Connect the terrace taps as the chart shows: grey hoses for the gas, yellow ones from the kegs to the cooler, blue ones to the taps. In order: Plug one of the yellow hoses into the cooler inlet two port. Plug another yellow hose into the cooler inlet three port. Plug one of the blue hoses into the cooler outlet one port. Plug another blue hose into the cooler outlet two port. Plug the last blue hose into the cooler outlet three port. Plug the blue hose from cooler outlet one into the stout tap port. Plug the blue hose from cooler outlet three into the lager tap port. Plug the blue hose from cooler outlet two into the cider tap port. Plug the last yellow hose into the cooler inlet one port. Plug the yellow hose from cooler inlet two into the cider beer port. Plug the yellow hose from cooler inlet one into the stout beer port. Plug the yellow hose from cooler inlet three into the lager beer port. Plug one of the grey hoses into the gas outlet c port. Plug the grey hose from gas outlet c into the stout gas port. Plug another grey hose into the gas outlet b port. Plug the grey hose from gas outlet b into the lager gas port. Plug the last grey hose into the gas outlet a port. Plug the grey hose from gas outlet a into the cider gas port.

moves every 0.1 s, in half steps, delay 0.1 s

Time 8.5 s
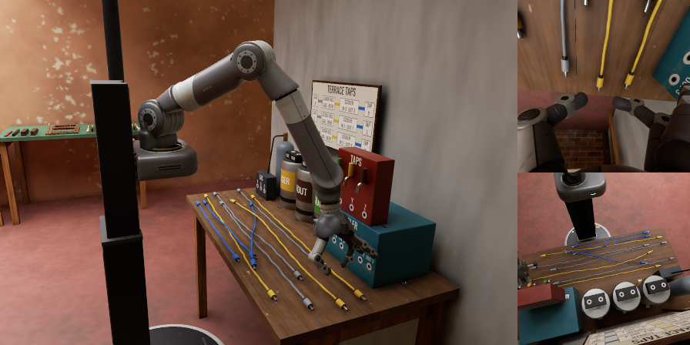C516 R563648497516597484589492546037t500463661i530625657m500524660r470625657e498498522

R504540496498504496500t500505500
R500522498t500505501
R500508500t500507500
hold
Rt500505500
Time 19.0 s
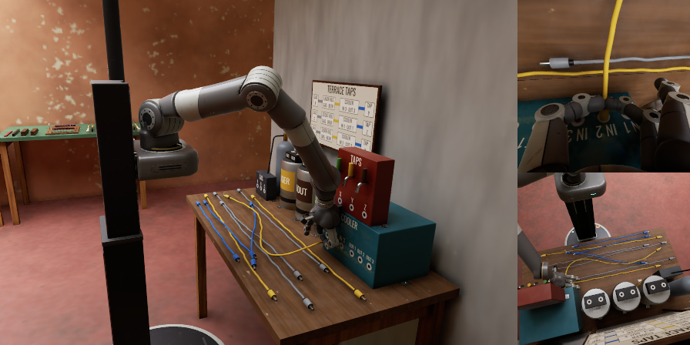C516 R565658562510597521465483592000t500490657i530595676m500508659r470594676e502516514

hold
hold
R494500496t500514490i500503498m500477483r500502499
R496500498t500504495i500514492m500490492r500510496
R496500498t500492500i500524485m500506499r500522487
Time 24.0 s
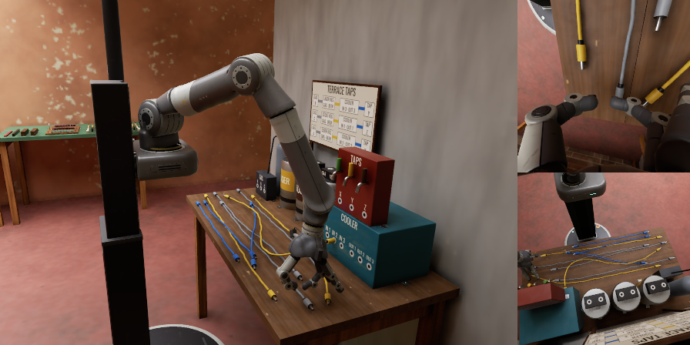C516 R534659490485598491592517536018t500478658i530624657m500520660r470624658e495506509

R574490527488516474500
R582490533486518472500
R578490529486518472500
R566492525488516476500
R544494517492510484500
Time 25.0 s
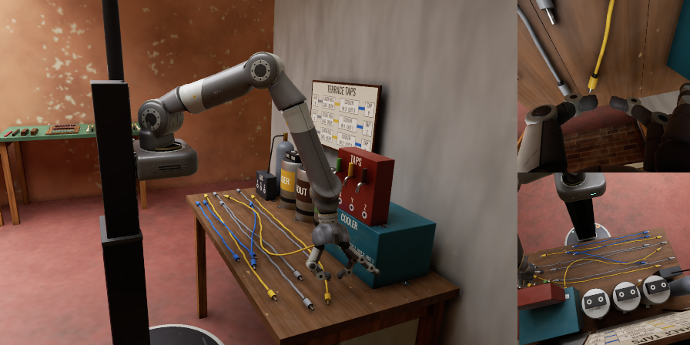C516 R561656500513597477599490514018t500478658i530624657m500520660r470624658e505504533

R500500500
hold
R500502500
R498508502500504500500
R496516504500510502500
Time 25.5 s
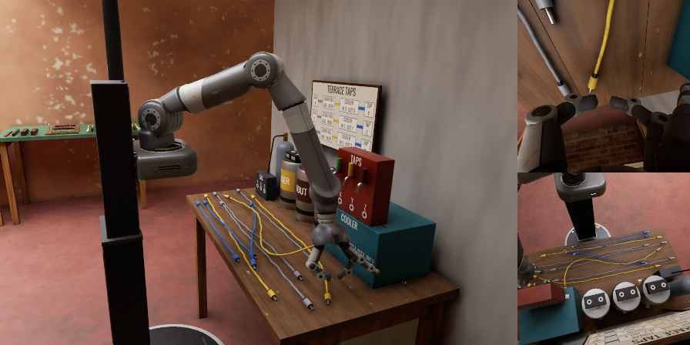C516 R561656500513597477599490513018t500478658i530624657m500520660r470624658e506505533

R494526506500516504500
R492534506500520506500
R490540506500524506500
R492542508498524506500
R492540506498518504500
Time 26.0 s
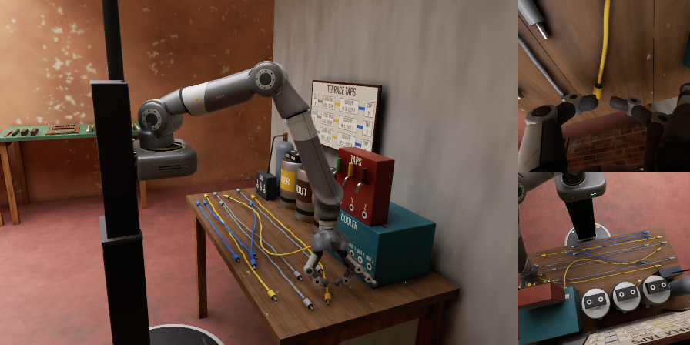C516 R559664501505597476600494497018t500478658i530624657m500520660r470624658e509511535

R494534504500510502500
R498528502500506502500
R500522500
R500512502
hold
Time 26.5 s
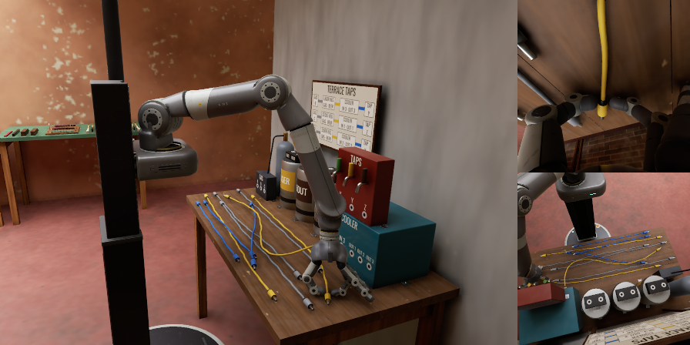C516 R558673502500597475599497487018t500479657i530624657m500520660r470624658e512520538

R500504500
Rt500499501
Rt500503501m500496500r500501499
Rt500504501m500495500
R500504502m500495500
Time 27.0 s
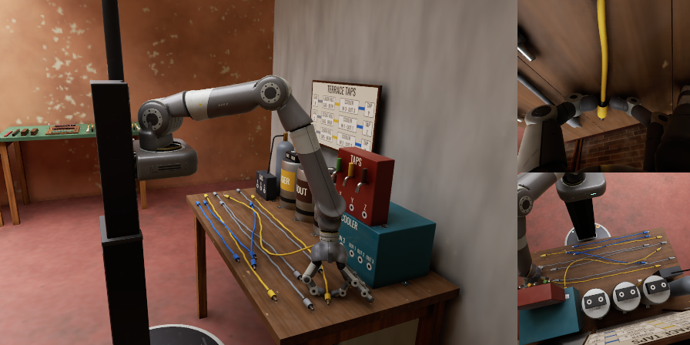C516 R558673502500597475599497487017t500479657i530624657m500519660r470624658e512520538

Rt500503501m500495500
Rt500503501m500495500
Rt500501499m500496498
Rt500507495i500494505m500486491r500498501
R502504500t500515491i500493506m500476483r500495504
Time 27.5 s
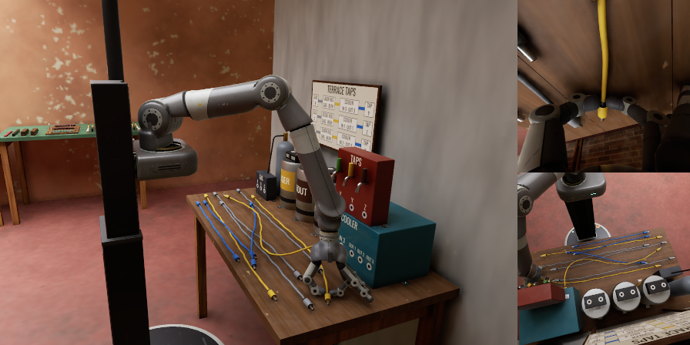C516 R558673502500597475599497487007t500483657i530624657m500513660r470623659e512520538

R502500500t500516491i500493506m500475483r500492506
R498488500t500515492i500492506m500477485r500494505
R498474500i500492506r500496503
R500452500t500513493i500492506m500479487r500498501
R500438500t500511495i500492505m500483490r500496502
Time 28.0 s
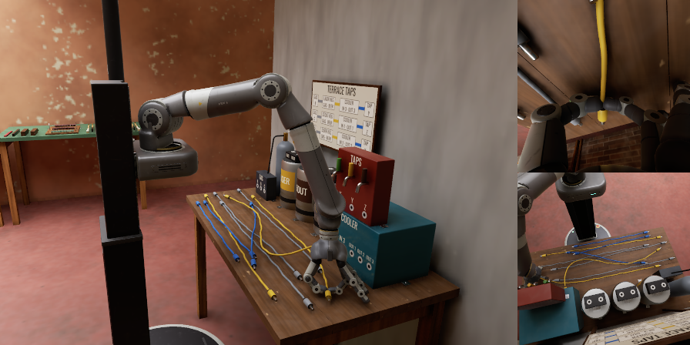C516 R558671502501597475599496487000t500487655i530616664m500508657r470610669e512518538

R500444500t500508497i500492505m500488494r500496503
R498462500t500507497i500492505m500489494r500494504
R500480500t500507497i500492505m500489494
Ri500492505r500499500
Ri500491504r500503498
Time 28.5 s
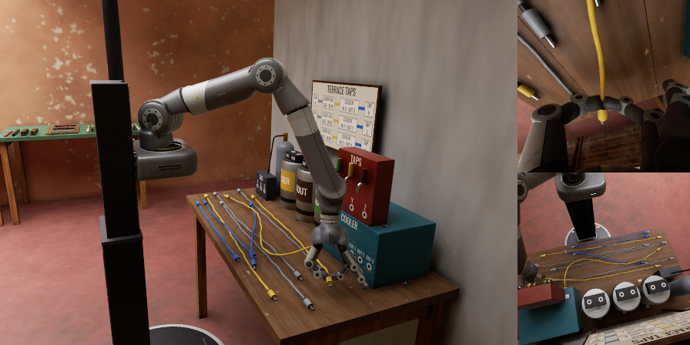C516 R558659502500597475599496487000t500486657i530604672m500508659r470603673e508508538

Ri500494503m500488494r500502499
R500498500i500495502r500498501
R500482500r500499500
R500464502502498500500t500508496r500502499
R500440506504490500500m500488493r500499500e474450484
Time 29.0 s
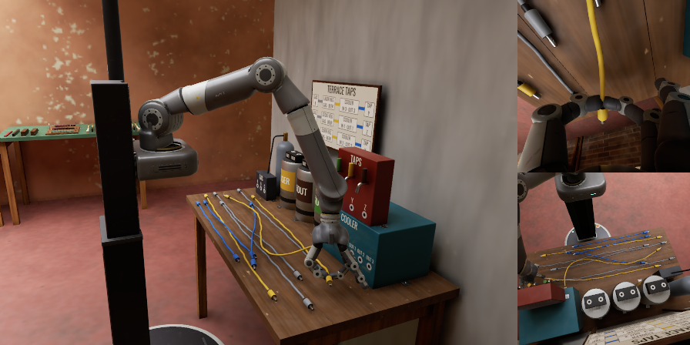C516 R558657502500597475599497487000t500486657i530595676m500508659r470603673e508507538

R496430512504480502500t500509495m500486492r500498501e464440480
R494450522508466504500t500511494m500484490r500502499e466452472
R492480530512454506500t500512493m500481488
R494498532512450506500t500514492m500479486
R494504532514448504500t500516491m500476484
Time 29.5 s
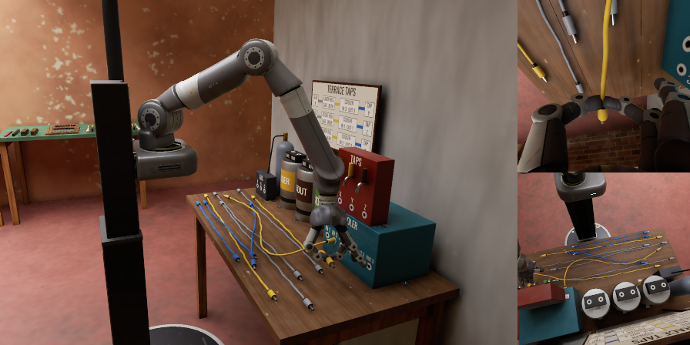C516 R557644507504598481599499513000t500487657i530594676m500508659r470603673e500494532

R494504534514446504500t500517489m500474481
R494502534514448504500
R493506536514448504500t500516490m500475482
R492508534512448502500
R492510534512448498500
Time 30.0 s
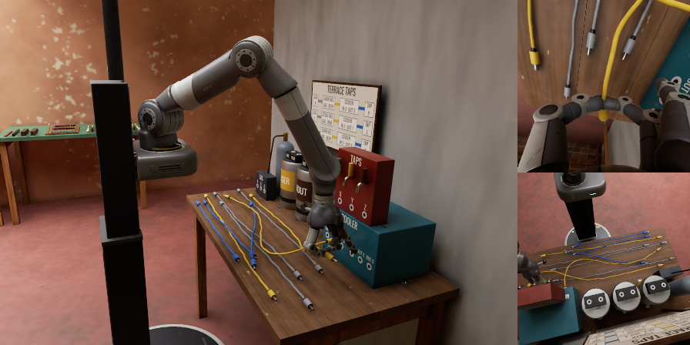C516 R555645517505600495580498560000t500489657i530594676m500507659r470606672e495495520

R493510536512446498500
R493510536512446496500
R491512536512448494500
R489514536512448492500
R491516538512448490500
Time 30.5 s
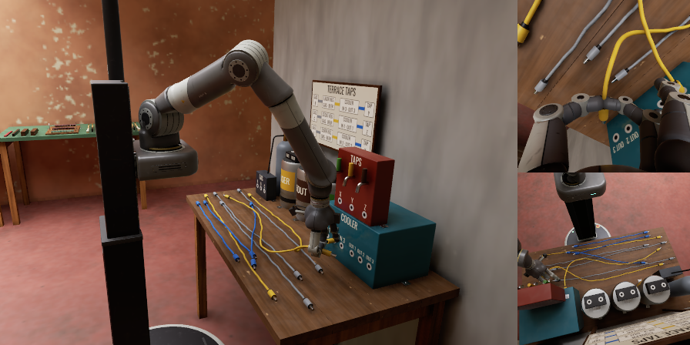C516 R553648527507599509540489591000t500489657i530594676m500507659r470606672e491499508

R493518538512448490500
R491518538512448488500
R491518536512450488500
R493518536510452488500
R511522538510460490500
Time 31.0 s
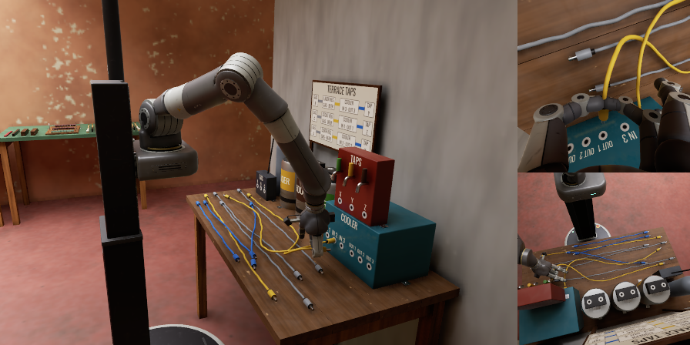C516 R551653538508597524490477597000t500489657i530594676m500507659r470606672e487509497

R529522538508472494500
R536518530504486496500e518544502
R532512520e518530508
R518506510t500515491m500476484r500501499
R506502504500500500500t500512493i500497501m500481488r500499500
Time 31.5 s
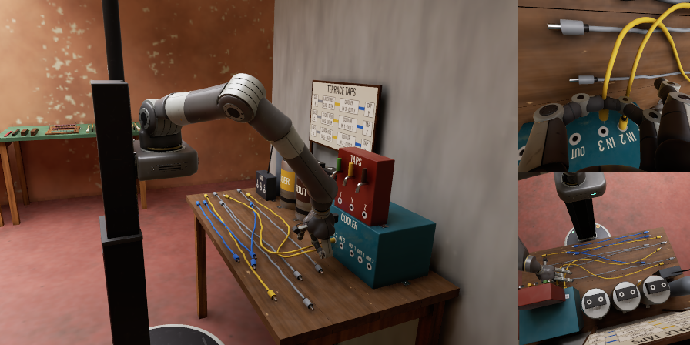C516 R557658546508595531467473590000t500489657i530594676m500507659r470606672e490521494

Rt500509495i500495502m500486492r500499500
R500500500t500507496i500497501m500488493r500503498
Ri500501500
Rm500487493r500507496
Ri500503499
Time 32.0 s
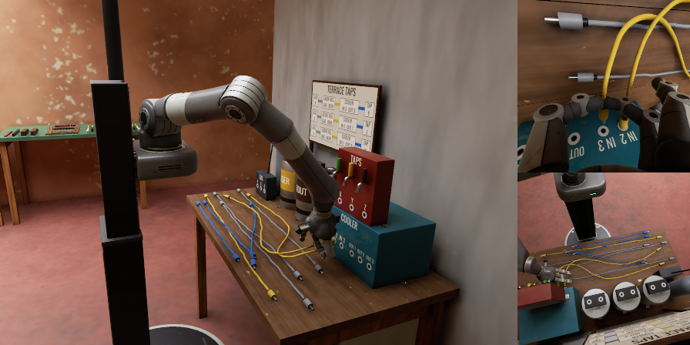C516 R558658547508595531467473590000t500488658i530591678m500507659r470601675e491522495

Rr500505497
Rt500508495r500503498
Rm500487492
hold
R502498500
R510494504500500498500
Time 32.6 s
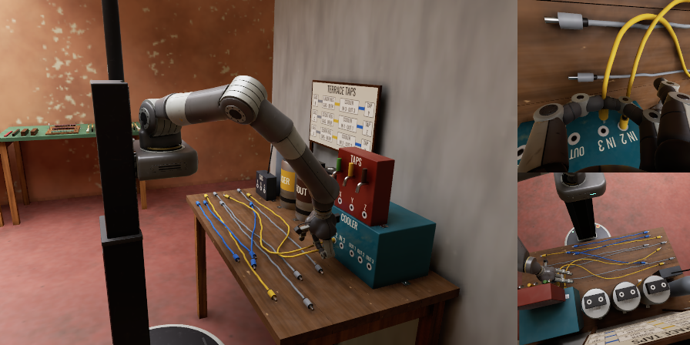C516 R558658547508595531467473590000t500488658i530594677m500507660r470606672e491522495

R520492508
R522492508500500498500
R522496508502500498500
R520502510
R518508510
